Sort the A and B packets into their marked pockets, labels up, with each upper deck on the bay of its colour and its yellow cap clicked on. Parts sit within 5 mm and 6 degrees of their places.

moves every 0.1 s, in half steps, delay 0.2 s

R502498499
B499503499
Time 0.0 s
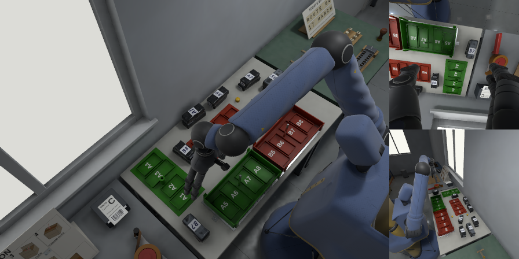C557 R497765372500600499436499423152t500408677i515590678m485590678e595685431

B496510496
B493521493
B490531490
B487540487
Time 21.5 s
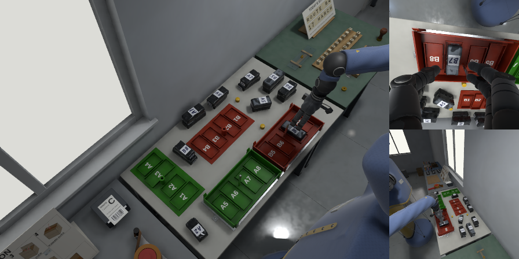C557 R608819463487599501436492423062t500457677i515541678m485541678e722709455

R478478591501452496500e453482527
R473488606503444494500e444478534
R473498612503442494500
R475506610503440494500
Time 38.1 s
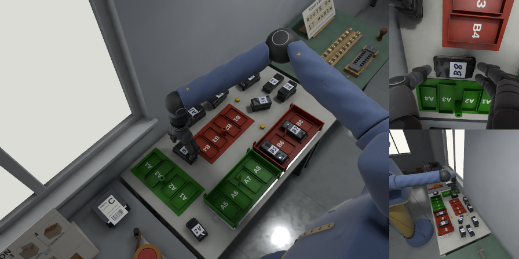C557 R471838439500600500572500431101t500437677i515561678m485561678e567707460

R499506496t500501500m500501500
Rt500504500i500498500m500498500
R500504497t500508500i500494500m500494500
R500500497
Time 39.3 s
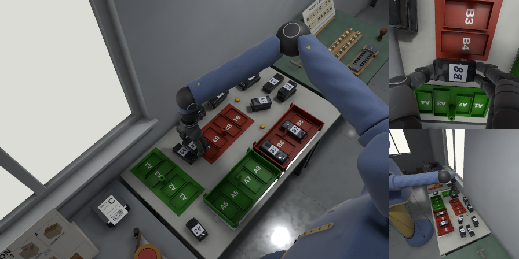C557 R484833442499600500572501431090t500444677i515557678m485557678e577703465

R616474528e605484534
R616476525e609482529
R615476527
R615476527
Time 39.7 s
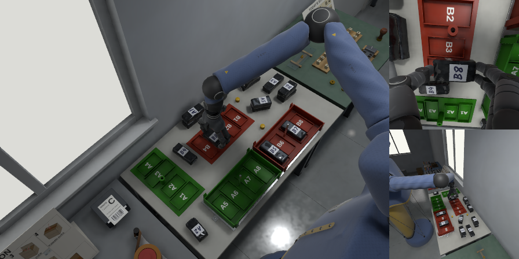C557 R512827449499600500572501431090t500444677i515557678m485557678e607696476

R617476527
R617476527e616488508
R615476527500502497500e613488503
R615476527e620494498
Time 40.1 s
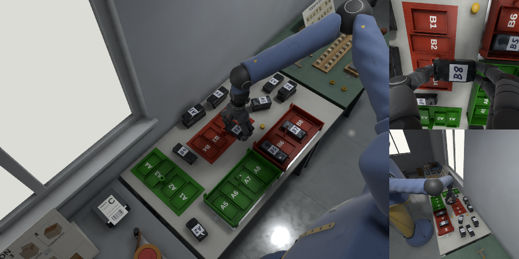C557 R535823454499600500572501431090t500444677i515557678m485557678e627694479

R612476527e626494493
R615476527e624496486
R615474527e627502480
R615476527e626504473
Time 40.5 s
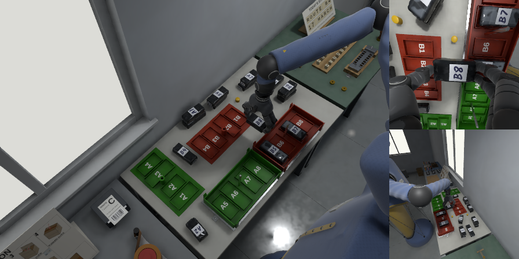C557 R564818461499600500571501430090t500444677i515557678m485557678e662691478

R615480527
R615484527
R613494525
R609508524e610530454
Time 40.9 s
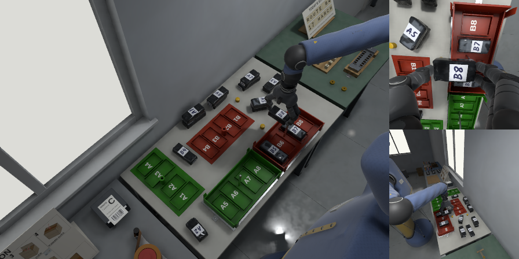C557 R589814468499600500571501430090t500444677i515557678m485557678e691694470

R592524521
R575538518
R559556514
R545568508
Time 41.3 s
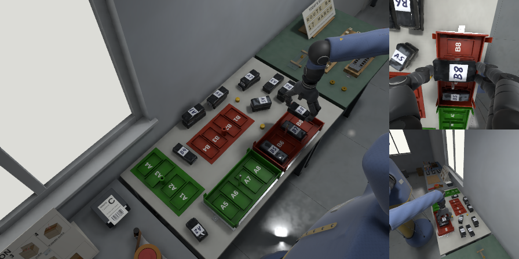C557 R608818472499600500571500430090t500444677i515557678m485557678e708699463

R530574504501502499500e510524496
R516572501
R504552499
R501530496
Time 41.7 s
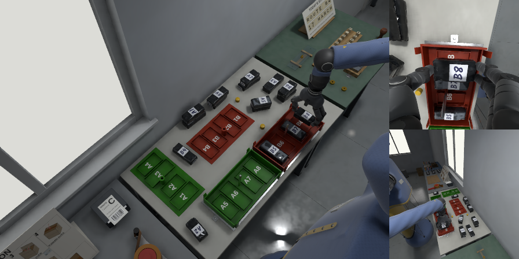C557 R618836475500600500571500429090t500444677i515557678m485557678e714706460

R500510497
hold
hold
hold
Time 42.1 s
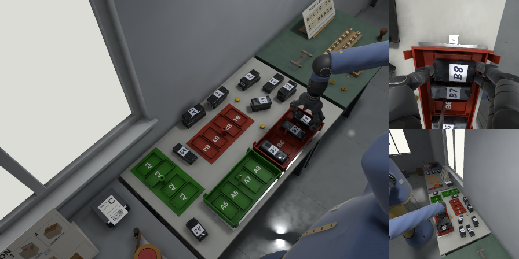C557 R618841475500600500571500429090t500444677i515557678m485557678e713708461

hold
R499498499e506512497
R496500501500498500500e504518499
R496502501e499512501
R496502501e499510501
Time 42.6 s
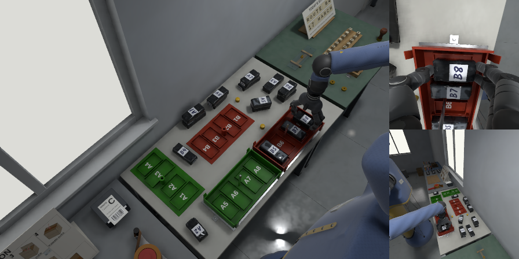C557 R618841475500600500571500430090t500444677i515557678m485557678e714710461

R496506499e503512500
R497506497
R500506497
R500506497
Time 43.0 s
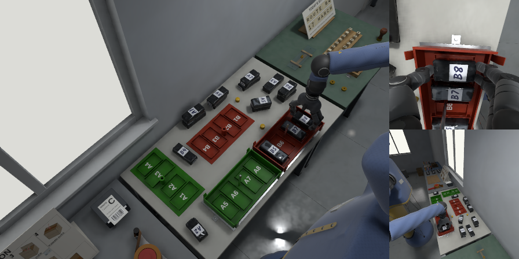C557 R617842476500600500571500430090t500444677i515557678m485557678e713711461

R500506497
R500506497
R500504497t500505500i500495500m500496500
Rt500500499i500499500m500499500
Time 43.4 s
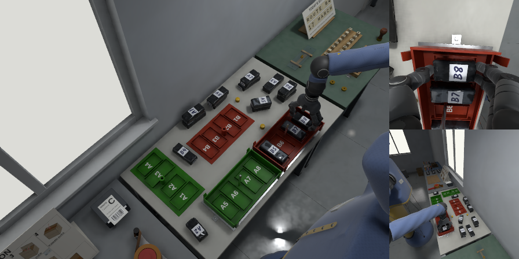C557 R617844476500600500571500430090t500444677i515557678m485557678e712712461

Rt500498500i500502500m500502500
Rt500498500i500503500m500503500
hold
hold
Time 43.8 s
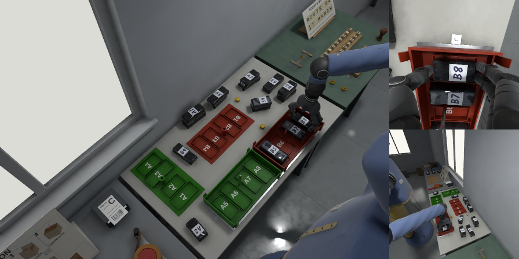C557 R617845476500600500571500430094t500442676i515558678m485558678e712712462

Rt500498500i500501500m500499500
Ri500499500m500499500
Rt500499500i500499500
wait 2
R500484497
R500472497
R499460501500496500500
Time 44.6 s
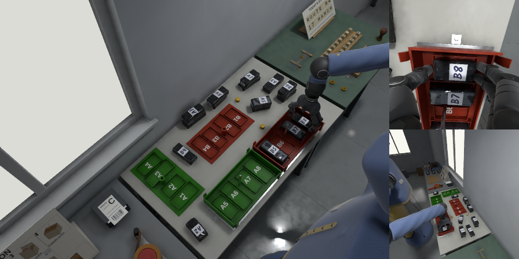C557 R617845476500600500571500430097t500440676i515559678m485559678e713712461

R496452507500490500500
R492454525500474500500
R487458547500458500500t500496500i500504500m500504500
R485464564501442499500t500492500i500508500m500508500e480480511
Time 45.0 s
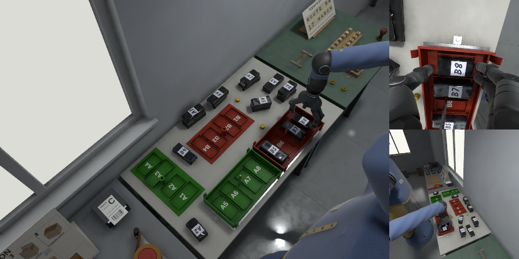C557 R617838477500600500574500433097t500440676i515559678m485559678e714711460

R480466576501430499500e469478517
R478470582501424499500i500505500e463482520
R479474583501422499500e460484520
R482478581501424499500e458482520
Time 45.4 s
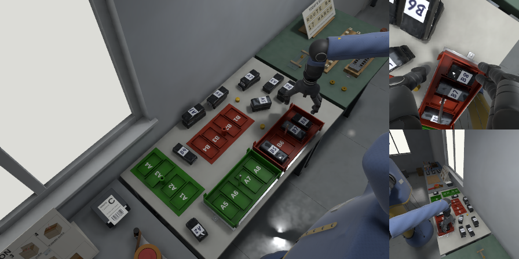C557 R613829493500600500597500476111t500433676i515566678m485566678e708705464

R482478581500424500500e458484520
R480482579501426501500e455484520
R480490576503428500500
R483498562503442500500
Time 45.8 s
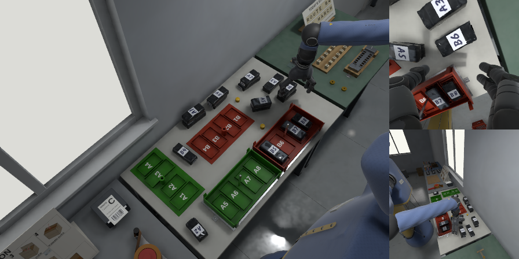C557 R609825512500600499594501534112t500432676i515567678m485566678e698701468

R487504544503458500500
R494510523503474500500
R497512508503488500500
R500506500
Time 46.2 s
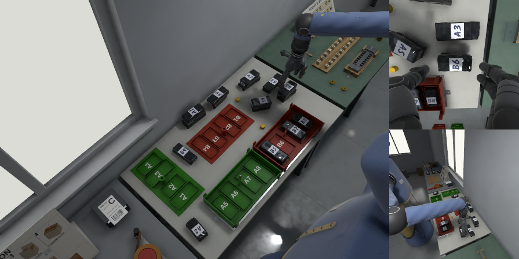C557 R605826525500600500573500568112t500432676i515567678m485566678e691700471

R500500497
hold
hold
hold
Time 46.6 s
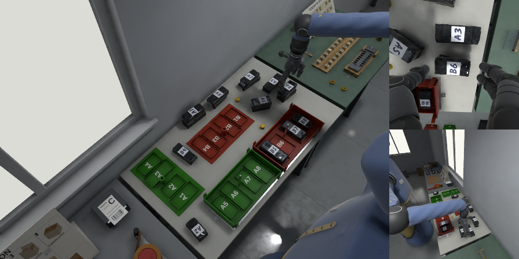C557 R605828526500600501571500570112t500432676i515567678m485566678e690700471

R501498493
R501500490499502499500
R501506487
R501510487500502500500
R501520490
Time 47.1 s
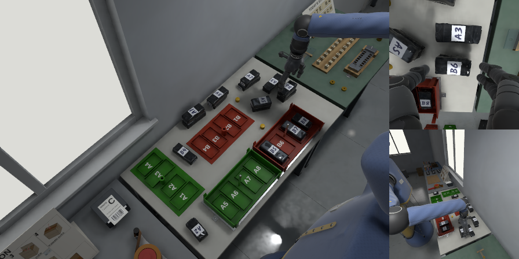C557 R606828525500600500572500570112t500432676i515567678m485566678e690701471

R501528493
R500530494
R500526497t500508500i500496500m500496500
R500520497500500500500t500509500i500489500m500489500
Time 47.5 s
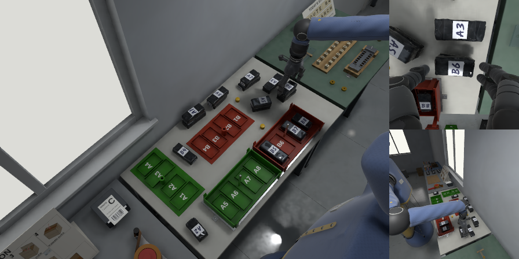C557 R606833523500600500572500569112t500432676i515567678m485566678e690703472

R500512497t500507500i500489500m500489500
R500504497t500497500i500501500m500501500
R499502496t500502500i500500501m500499500
R499504496t500507501i500497501m500497501
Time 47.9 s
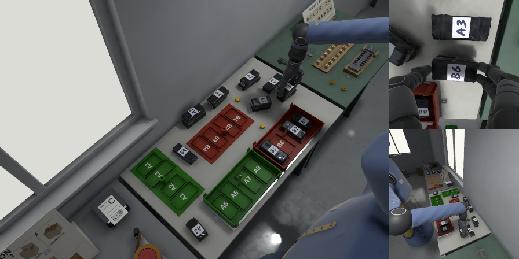C557 R606838523500600500572500569101t500437676i515561678m485561678e689705472

R500498497t500510500i500492500m500492500
R500484497t500508501e500492500
R499472496500502500500t500509500i500491500m500490500
R496460484500508500500t500510500
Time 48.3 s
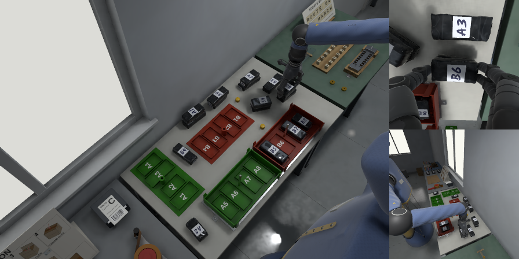C557 R606839523500600500572500569101t500438677i515562679m485562678e689705472

R494456469500516500500t500511500
R489450441500532500500
R481448414500548500500
R477448395500558500500e518492490
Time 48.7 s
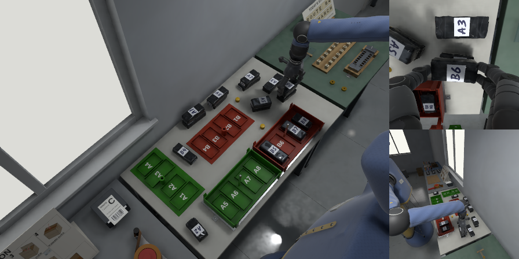C557 R605831519500600500578500562100t500438677i515561678m485561678e693702470

R476450391499562499500e513490493
R474452387497564500500e511496494
R474456387497564500500e503494497
R474460387499564499500e500490500
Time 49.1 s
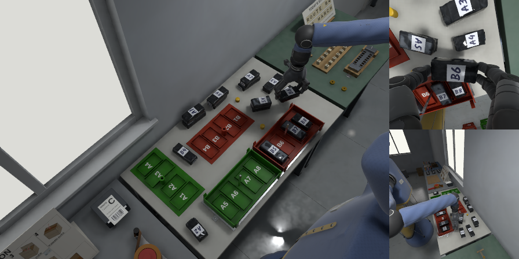C557 R600820497500600501597500522100t500438677i515561678m485561678e698700468

R474462387499562499500e494490503
R476470388497562500500e486496506
R474478390497562500500e480492509
R477494398497556500500e470484510
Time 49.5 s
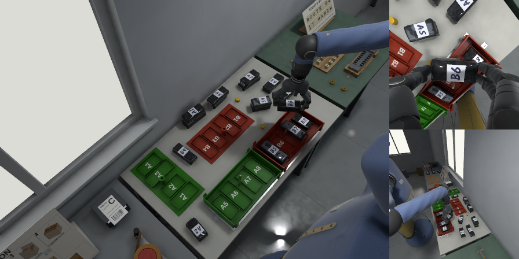C557 R595812472500600501597500474100t500438677i515561678m485561678e696698469

R480508412497548500500e465478510
R484524431497538500500e469494511
R489540449497526500500e475516511
R493558467497516500500e480530511
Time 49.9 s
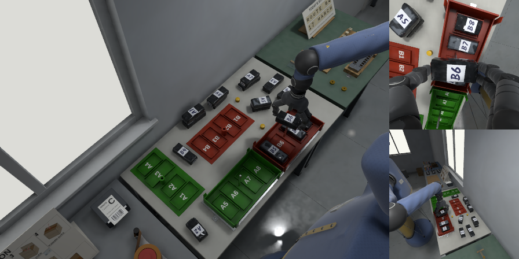C557 R590812454500600501581500441100t500438677i515561678m485561678e690694471

R497574483500508500500e483538511
R500584492e484546510
R499582496e492542509
R499562496e499542504
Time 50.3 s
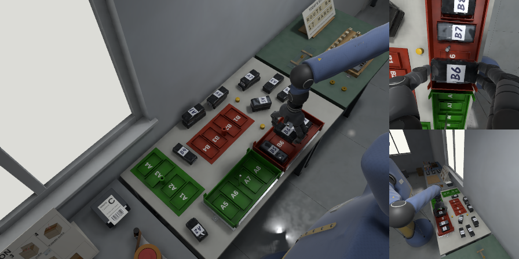C557 R589827447501600500571499430100t500438677i515561678m485561678e682701474

R499534496e507532501
R500516494e513524499
R500502497
hold
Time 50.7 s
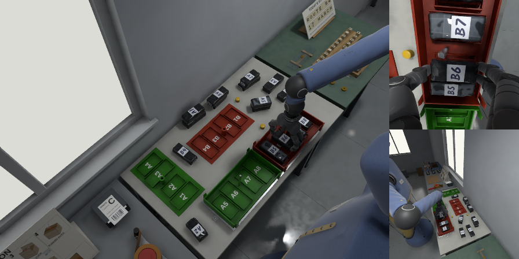C557 R589839446501600500571499430100t500438677i515561678m485561678e680708475

hold
hold
hold
R500500497
R503504497
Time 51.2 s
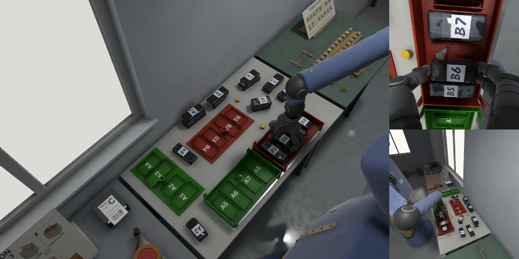C557 R589840446500600500571500430100t500438677i515561678m485561678e680708475

R503506497500502503500
R501506496
R501508496500500500500
R500508497
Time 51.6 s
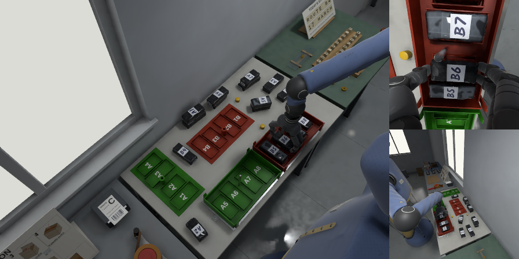C557 R589841446499600500571500429100t500438677i515561678m485561678e681709475

R499508499
R500508497t500510500m500492500
R500504497t500504500i500497500m500496500
Rt500499500i500501500m500501500
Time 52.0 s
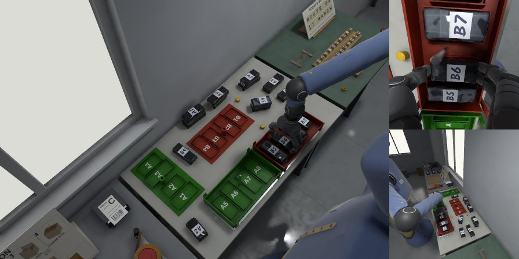C557 R589844446500600500571500430100t500438677i515561678m485561678e681711475

Rt500498500i500502500m500502500
Rt500498500i500503500m500503500
hold
R500498497t500499500i500501500
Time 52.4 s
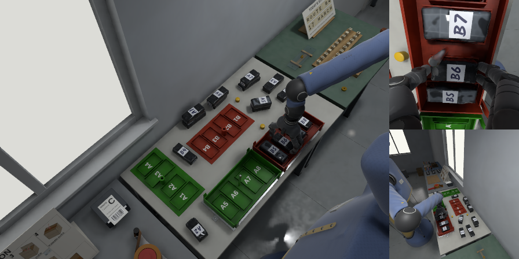C557 R589844446500600500571500430105t500435677i515562678m485562678e681711475

hold
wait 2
R500484497t500499500i500501500m500501500
R500470497
R499458501500504500500
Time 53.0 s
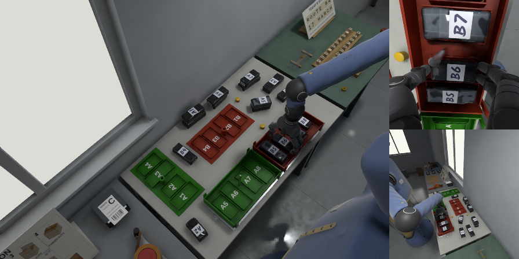C557 R589844446500600500571500430106t500435677i515563678m485564678e681711475

R496450510500512500500e511474494
R490452524500528500500
R485462538500544500500
R482472555501562499500
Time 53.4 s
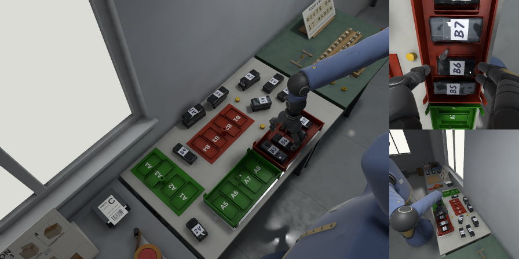C557 R588834449499600500563501422108t500434677i515564678m485564678e683706474

R476476567501572499500
R475482571500576500500e490494501
R476484569500578500500e489492503
R476484569500576500500e489498503
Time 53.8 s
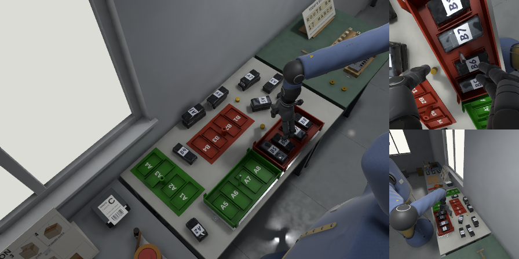C557 R583829464500600500516500401108t500434677i515564678m485564678e682704475

R475484571501576499500e486500506
R476486569501578499500e483504506
R473486569503578500500e476502507
R475490568503576500500e479506507
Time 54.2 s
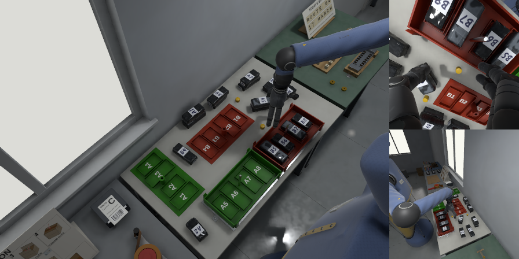C557 R578827480500600499457499410108t500434677i515564678m485564678e678703476

R475488568501576501500e477504506
R476494569501576501500e470510507
R478494568503574500500e473512507
R480502554503560500500e470512507
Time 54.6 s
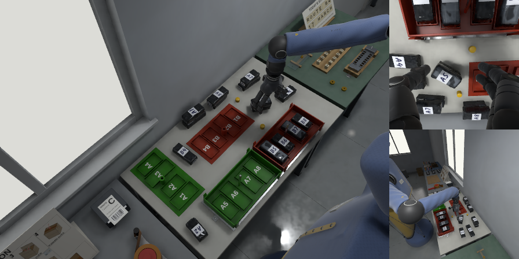C557 R573825496500600499414500449108t500434677i515564678m485564678e672704477

R486508540500546500500
R490510524501528501500
R496512510503514500500
hold
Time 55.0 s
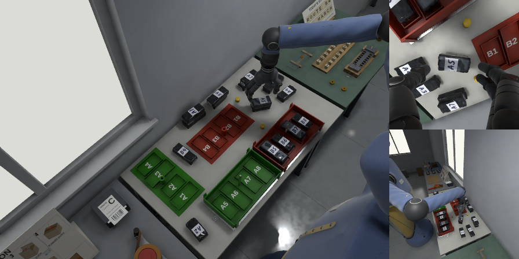C557 R570827506500600499402500483108t500434677i515564678m485564678e667706478

R499500496
R499498496
hold
hold
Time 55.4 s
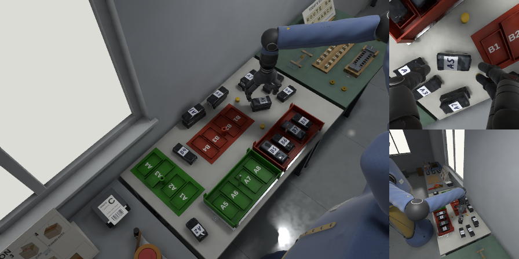C557 R569829506500600500401500485108t500434677i515564678m485564678e667707479

R503506494
R504516493500502500500
R503526492
R501530493499502501500
R500532494
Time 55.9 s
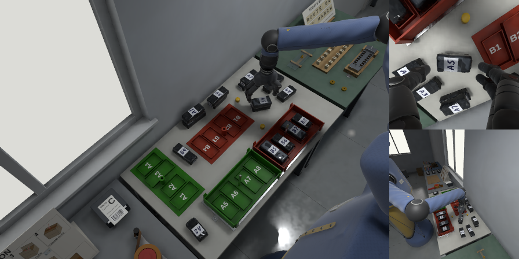C557 R570831506500600500401500485108t500434677i515564678m485564678e667709479

R501530496t500505500i500497500m500496500
R500522497t500512500i500489500m500488500
R500514497i500489500m500489500
Rt500501500i500500499m500499500e496500501
